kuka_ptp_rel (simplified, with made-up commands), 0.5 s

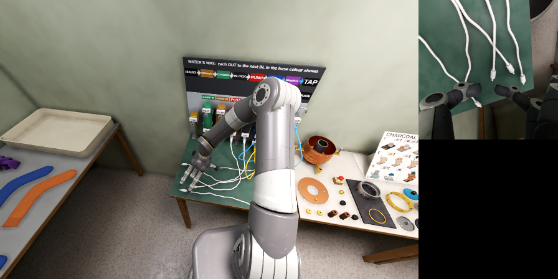R joints 19 52 33 115 -48 24 -102, 539 136 849, 4 20 -98, -74 66 11, 24, tips 0 -25 158, 30 125 157, 0 22 160, -30 122 159. Torso joints 844. Base. Head -8 48. Camera 18 147 1712, 66 -9 -74, -14 -99 0

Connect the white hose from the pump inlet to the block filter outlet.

PTP_REL {A1 -2.20, A2 0.14, A3 -0.58, A4 0.36, A5 -1.08, A6 -0.54, A7 0.31}
GRIP(23.9)
